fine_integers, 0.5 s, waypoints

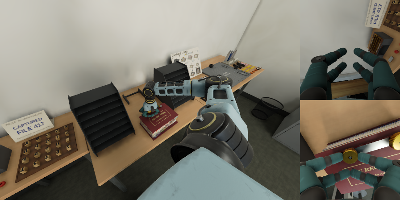R 404 -403 80, 0 0 -100, -51 -86 0, 22, tips 19 -19 109, 19 20 108, -19 7 108, -19 -7 108. L 550 301 333, 98 0 -17, -17 0 -98, 13, tips 19 15 131, 19 -15 131, -19 -15 131, -19 15 131. Base. Head -49 43. Camera 108 -63 646, 48 -55 -68, -75 -66 0
40375,-40283,8011,-30284,8221,43,2243,1859,-1858,10855,1857,2005,10846,-1857,690,10826,-1857,-694,10780,55008,30085,33279,-13397,13325,-11221,1342,1875,1510,13075,1857,-1452,13054,-1857,-1520,13115,-1857,1486,13101,0,0,0,-8534,7526

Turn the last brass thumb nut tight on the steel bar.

40224,-42153,7995,-30369,-7775,-33,3368,1859,-2394,10920,1857,2388,10876,-1857,2490,10826,-1857,-2477,10932,54956,30077,33304,-13389,13323,-11220,1341,1874,1444,13082,1857,-1406,13049,-1857,-1496,13108,-1857,1441,13114,6,-20,1,-8532,7527
